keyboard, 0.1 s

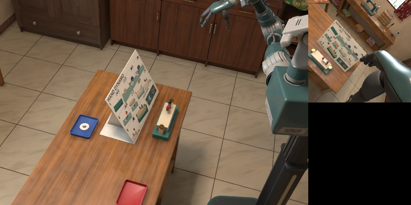R 340 943 1483, 0 100 0, -100 0 3, 96, tips 15 -12 123, 21 106 124, 4 106 125, -13 107 122, -28 104 102. Base. Camera 1481, 4 70 71, 100 -6 0

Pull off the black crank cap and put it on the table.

> d1 B 0 0 0.7
